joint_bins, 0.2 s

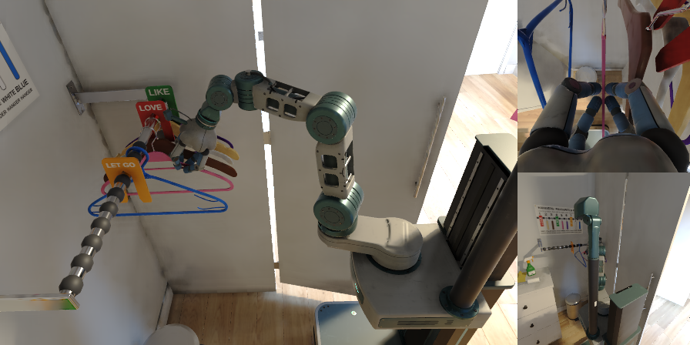R joints 15 12 0 91 -27 56 135, 658 -154 1162, 54 1 -84, -59 -71 -39, 15, tips 0 -18 157, 17 0 158, 0 16 158, -17 0 157. Torso joints 576. Base. Camera 370 631 1767, 7 -77 -64, -100 -3 -8

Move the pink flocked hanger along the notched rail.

128 128 128 128 128 128 128 0 128 131 128 125 128 128 128 125 128 130 128 128 128 128 128 128
